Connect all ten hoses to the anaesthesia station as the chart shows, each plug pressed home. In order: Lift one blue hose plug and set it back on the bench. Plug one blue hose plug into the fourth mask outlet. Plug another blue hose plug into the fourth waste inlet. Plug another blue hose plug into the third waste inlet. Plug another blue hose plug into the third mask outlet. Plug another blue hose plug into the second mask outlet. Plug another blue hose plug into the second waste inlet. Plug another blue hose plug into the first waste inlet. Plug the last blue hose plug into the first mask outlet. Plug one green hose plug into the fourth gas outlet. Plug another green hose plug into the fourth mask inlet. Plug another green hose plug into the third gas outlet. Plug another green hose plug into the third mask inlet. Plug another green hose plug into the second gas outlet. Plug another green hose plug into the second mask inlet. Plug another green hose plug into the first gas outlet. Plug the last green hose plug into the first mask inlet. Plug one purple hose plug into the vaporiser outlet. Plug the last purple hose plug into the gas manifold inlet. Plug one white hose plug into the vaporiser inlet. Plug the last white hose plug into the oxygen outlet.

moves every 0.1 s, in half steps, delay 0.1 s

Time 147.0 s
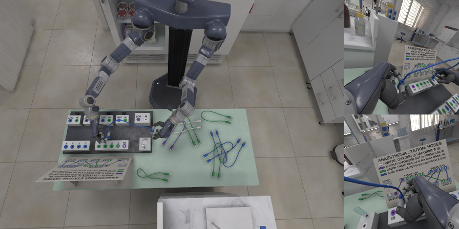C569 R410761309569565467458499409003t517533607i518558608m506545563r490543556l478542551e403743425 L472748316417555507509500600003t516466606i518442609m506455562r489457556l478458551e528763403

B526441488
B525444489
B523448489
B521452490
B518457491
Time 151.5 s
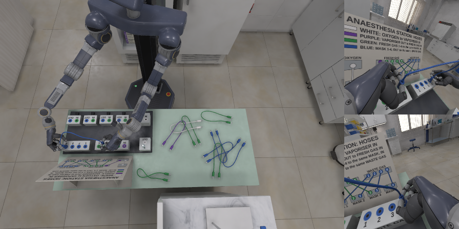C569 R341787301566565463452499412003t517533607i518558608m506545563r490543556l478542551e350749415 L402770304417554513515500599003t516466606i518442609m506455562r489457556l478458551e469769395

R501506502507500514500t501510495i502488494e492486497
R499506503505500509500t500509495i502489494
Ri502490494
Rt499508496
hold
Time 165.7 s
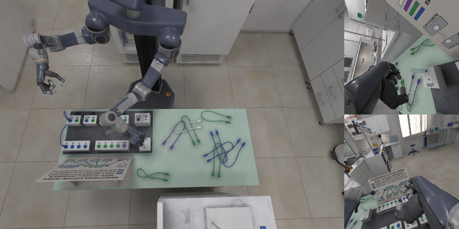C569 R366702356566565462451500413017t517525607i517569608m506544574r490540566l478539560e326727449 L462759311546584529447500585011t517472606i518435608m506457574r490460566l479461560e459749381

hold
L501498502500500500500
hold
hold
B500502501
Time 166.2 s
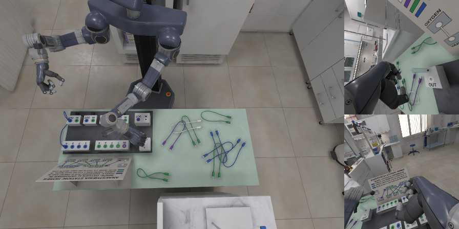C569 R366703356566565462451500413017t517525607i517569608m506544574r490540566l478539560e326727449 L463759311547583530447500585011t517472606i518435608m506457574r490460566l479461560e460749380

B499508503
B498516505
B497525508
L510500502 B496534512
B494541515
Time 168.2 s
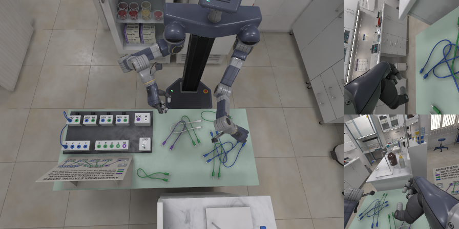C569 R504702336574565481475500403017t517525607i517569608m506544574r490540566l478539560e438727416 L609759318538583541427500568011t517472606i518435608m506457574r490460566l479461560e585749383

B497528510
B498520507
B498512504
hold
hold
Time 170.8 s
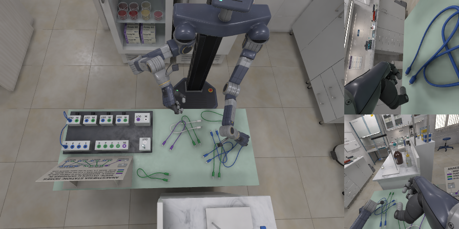C569 R518703336574565483478500403017t517525607i517569608m506544574r490540566l478539560e454727414 L624797320537583542425500566011t517472606i518435608m506457574r490460566l479461560e604759392

L500534498
L500526502
L500520502
L502516502
L502510502
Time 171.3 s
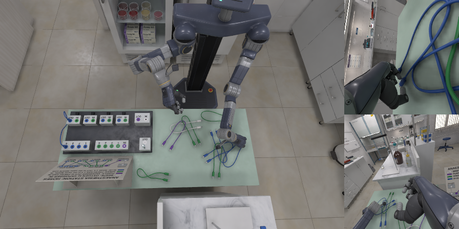C569 R518703336574565483478500403017t517525607i517569608m506544574r490540566l478539560e454727414 L623806319536583543424500565011t517472606i518435608m506457574r490460566l479461560e604757391

hold
hold
hold
Lt500499500i500501500
L504500501t500495500i500505500
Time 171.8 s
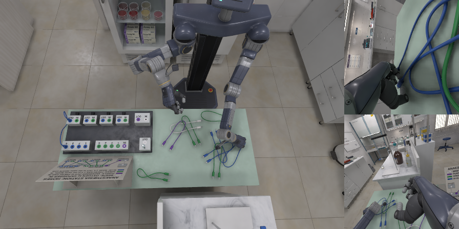C569 R518703336574565483478500403017t517525607i517569608m506544574r490540566l478539560e454727414 L623807319536583543424500565011t517472606i518435608m506457574r490460566l479461560e604757391

L508500498
L507498496i500505500
L508498498t500498500i500505500
Li500505500
Lt501500499i501503499
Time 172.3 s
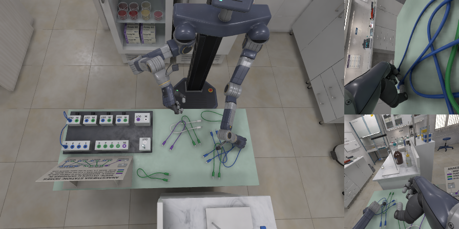C569 R518703336574565483478500403017t517525607i517569608m506544574r490540566l478539560e454727414 L624808318536583543424500565004t517467607i518440608m506457574r490460566l479461560e605756390

Lt501493495i501507495m500500498r500500498l500500498
L500498502t502487492i503512491m500500497r500500497l501500497
L502492502t502485492i503513491m500500497
L502484502t502484492i503516491m500500497r500500497l501499497
L501476504m500500497r500500497
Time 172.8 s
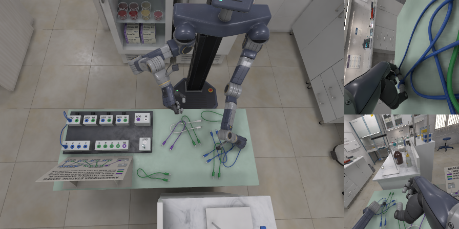C569 R518703336574565483478500403017t517525607i517569608m506544574r490540566l478539560e454727414 L624807318536583543424500565002t518466605i521442607m506457572r490460564l479461557e605756390

L500470502m500500497l500500498
L502480502t501484491m500500497r500500497l500500498
L503492504
Lm500500497r500499497l500499498
hold
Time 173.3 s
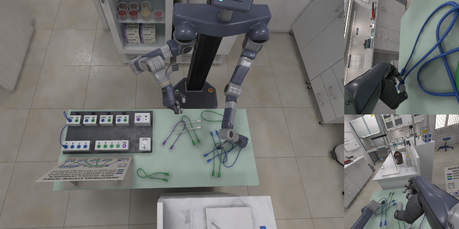C569 R518703336574565483478500403017t517525607i517569608m506544574r490540566l478539560e454727414 L624802318536583543424500565002t518466606i518442608m506457567r490460560l479460554e605756390

R504500501 L502494502t502483490i504516489m500500497r500499498l500499498
R518514497 L502472502
R535532489 L502448500498502502500
R549546482 L507428495491508508500i504517489m500499499r500499499l500499499
R559554478 L516414489486516513500
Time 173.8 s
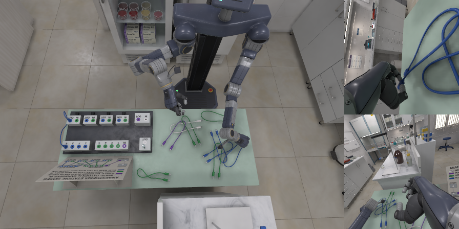C569 R522706334574565483478500403017t517525607i517569608m506544574r490540566l478539560e455729412 L624796318536583542424500565002t518466606i518442608m506457564r490459557l478459552e604756390

R562558476 L520414488485520517500e502512510
R564560475500500498500e522530479 L522420486483520518500m500499499r499499499
R562560476e524528479 L521424484483522518500
R561560478e526530479 L521426484483522520500
R563560477498502500500e530530476 L519428484484522522500
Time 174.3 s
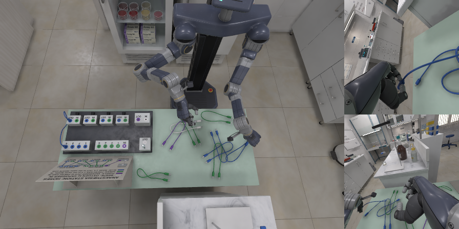C569 R538723327575564483478501402017t517525607i517569608m506544574r490540566l478539560e461737406 L629774312528593523437500578003t518466606i518442608m506455563r490457556l478458551e606759392

R562558476 L519428484484522522500
R560558476 L521428484486520523500
R560560476500502498500 L521428482488520523500
R562560476 L521426484488522523500
R562560476e540524478 L519426484489522525500
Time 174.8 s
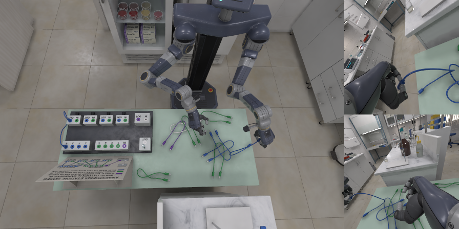C569 R555740319575563482477500403017t517525607i517569608m506544574r490540566l478539560e470746400 L633754306511599506455500589003t518466606i518442608m506455562r490457556l478458551e609753386

R560560476e540520478 L519428484489522525500
R560560476e543524481 L519428484490520524500
R560558476500500498500e545524481 L517434484492518522500
R560558476e548522483 L518440486494518522500
R560560476e549520482 L516442487494518522500
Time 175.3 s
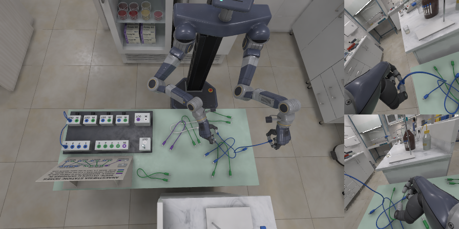C569 R572757312576563483477500403017t517525607i517569608m506544574r490540566l478539560e482753394 L637735301488599497474500596003t518466606i518442608m506455562r490457556l478458551e614738377

R560560476498502498500e551518482 L516444487496518519500
R559560476e552516484 L509454494498510513500
R559558476e556512483 L504464501
R559558476e560508482 L498474502498500500500
R558558474e562506482 L498484502
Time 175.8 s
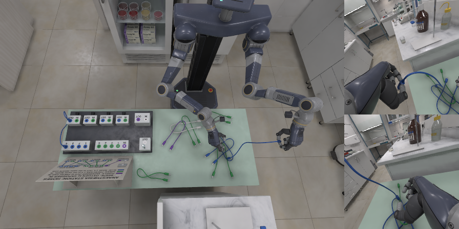C569 R589774304576562482477500403017t517525607i517569608m506544574r490540566l478539560e496757389 L640722298474597497485499599003t518466606i518442608m506455562r490457556l478458551e620724372

R560558474500502498500e564504483 L498500502
R559554478e566500485 L500514502
R546540485 L500522502
R531526492 L499524504
R515510495 L499516504
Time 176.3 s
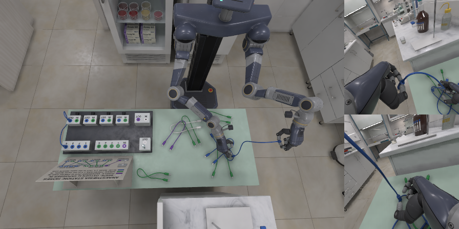C569 R605790298577562482477500403017t517525607i517569608m506544574r490540566l478539560e513758385 L640723298474597496485500599003t518466606i518442608m506455562r490457556l478458551e620726373

R504500499 L498504502
hold
hold
hold
hold
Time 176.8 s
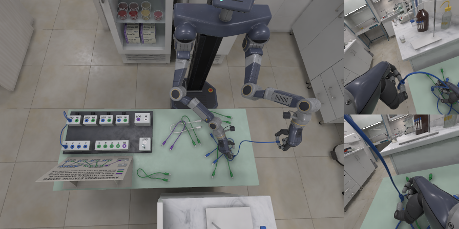C569 R608792297577562482477500403017t517525607i517569608m506544574r490540566l478539560e515758384 L640725298474597496485500599003t518466606i518442608m506455562r490457556l478458551e620727373

R496498501 L496498503
L494498503
hold
R498498502
hold
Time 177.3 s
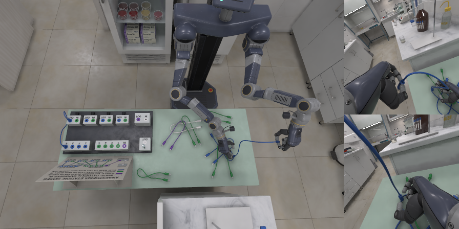C569 R607792297577562481476500403017t517525607i517569608m506544574r490540566l478539560e515758384 L639725298474597496485500599003t518466606i518442608m506455562r490457556l478458551e619727373

hold
R498516490501500504500
R497532476502500510500
R509536472502500510500
R522536475502500508500
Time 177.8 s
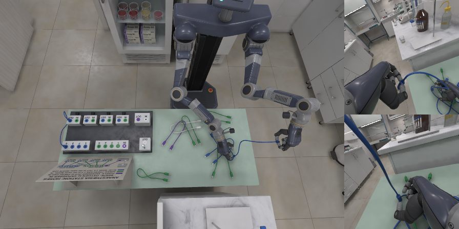C569 R607795294574564482476500403017t517525607i517569608m506544574r490540566l478539560e518756383 L639725298474597496485500599003t518466606i518442608m506455562r490457556l478458551e619728373

R522524486499500506500
R516508497
R507502503
hold
R498498502
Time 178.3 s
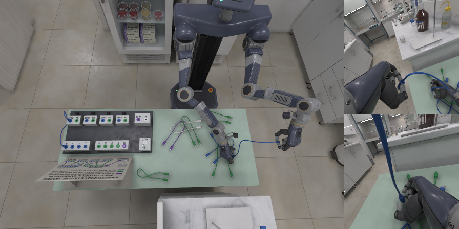C569 R611801290572568482477499403017t517525607i517569608m506544574r490540566l478539560e527752380 L639725298474597496485500599003t518466606i518442608m506455562r490457556l478458551e619728373

hold
hold
R500498502t500505500i500495500
Ri501495500
Ri501495500
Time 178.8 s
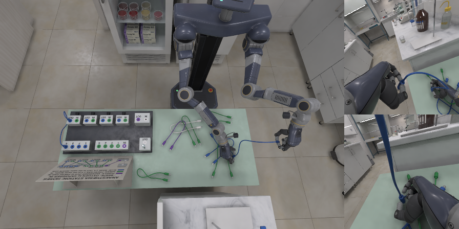C569 R612801290571568482477499403014t517527607i517567608m506544574r490540566l478539560e527752380 L639725298474597496485500599003t518466606i518442608m506455562r490457556l478458551e619727373

Ri501494500
hold
Rt500501500i500495500
Rt500503500i500494500
hold
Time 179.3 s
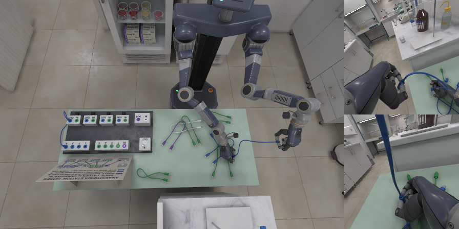C569 R612801290571568482477499403006t517530607i518560608m507544574r490540566l478539560e527752380 L639725298474597496485500599003t518466606i518442608m506455562r490457556l478458551e619727373

Rt500501499i500499499
Rt501503497i501497497m500500499r500500499l501500499
Rt501506496i501494495m500500497r500500497l501500497
Rt501508496i502492495
Rm500500497r500500497
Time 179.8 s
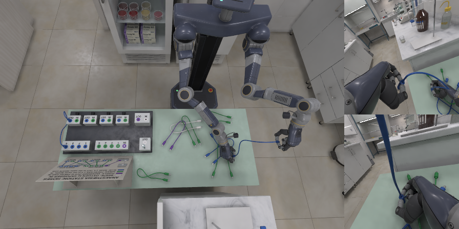C569 R612801290571568482477499403003t518533606i518558608m507544572r490540564l479539558e527752380 L639725298474597496485500599003t518466606i518442608m506455562r490457556l478458551e619727373

Rt500507497i502491496m500500497r500500497l501501497
Rm500500497
Rm500500497r500500497
R499498504m500500497r500501497l500500498
Lt501483491i504517488
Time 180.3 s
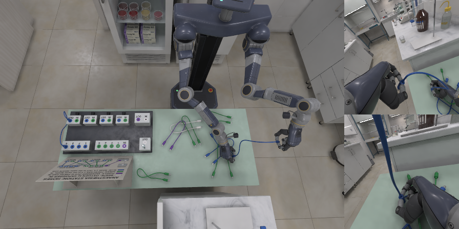C569 R612801290571568482477499403003t518533606i519558608m507544568r490540560l479540554e527752380 L639725298474597496485500599003t518466606i518442608m506455562r490457556l478458551e619727373

R499498504i501491495m500500497r500501497l500500498
hold
hold
Rm500501498r500501499l500501499
R499494504t501509495i502489494 L498498502500500502500
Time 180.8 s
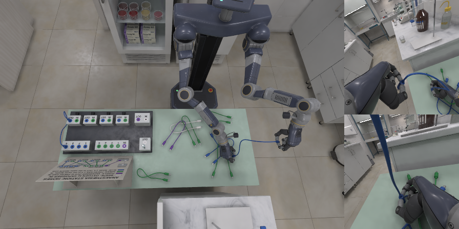C569 R612801290571568482477499403003t518533606i519558608m507544564r490541557l479540552e527752380 L639725298474597496485500599003t518466607i518442608m506455562r490457556l478458551e619727373

R494472503t502515492i503484490r499502499 L491498498499498506500
R486446503t501515491l500501499e471488489 L484496493498498511500
R468428504499502496500t502516491i502483489e451488489 L477496488497498517500
R450420506499504496500t500512494i502487493 L475498485496496519500
R440420506499504496500t501513493i503486492 L472498483496496519500
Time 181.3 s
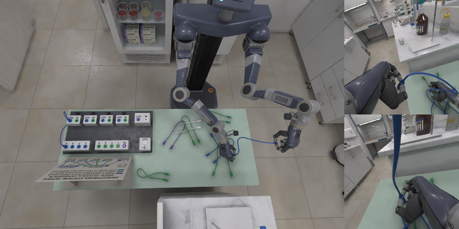C569 R607789290572566481475499403003t519533606i518557608m507545563r490543556l478542551e520751379 L636725295465593494484500599003t517466607i518442608m506455562r490457556l478458551e619727373

R438420506499504494500t501515492i503484491 L475498485496496521500
R438422506499504494500t501517491i501483489e442490503 L475496485494494522500
R438424504499504494500e443484501 L474498483494494520500
R436424504499504496500e448482504 L474498483494496520500
R436422504499504496500t501517490e452482505 L475498485494496522500
